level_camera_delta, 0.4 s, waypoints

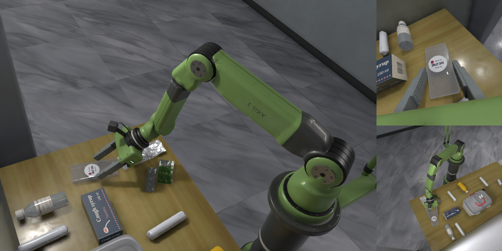R -153 853 648, -73 64 -23, -30 0 96, 59. Camera 1616, 9 70 70, 99 -13 0

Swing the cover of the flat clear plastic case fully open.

R501508496496500498490
